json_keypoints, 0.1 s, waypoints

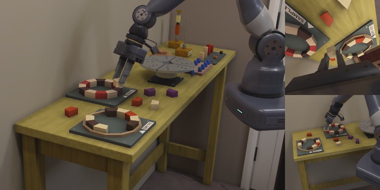R 574 -40 108, 39 20 -90, -47 88 -1, 25. Base. Camera 807 1270 552, -22 -91 -35, -98 22 5
{"arm": {"points": [527.4, -63.4, 216.4, 584.5, -59.6, 108.5, 563.6, -20.0, 108.2]}, "base": [0.0, 0.0, 0.000]}

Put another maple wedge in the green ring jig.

{"arm": {"points": [532.4, -13.6, 209.8, 588.5, -7.9, 101.9, 569.6, 28.2, 101.7]}, "base": [-0.2, 0.1, 0.000]}
